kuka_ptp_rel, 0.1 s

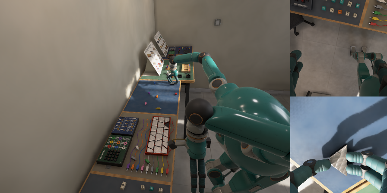R joints 87 115 -91 63 122 -72 10, 343 -742 6, 0 -2 -100, 69 -72 1, 24, tips 0 -21 129, 12 20 130, -12 20 130. L joints 51 135 0 104 -44 99 -66, 368 378 266, 0 0 -100, 0 -100 0, 126, tips 0 75 145, 12 -74 147, -12 -74 147. Torso joints 350. Base. Camera 468 758 786, 9 -85 -52, -100 -5 -8

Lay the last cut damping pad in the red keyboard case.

R: GRIP(8.6)
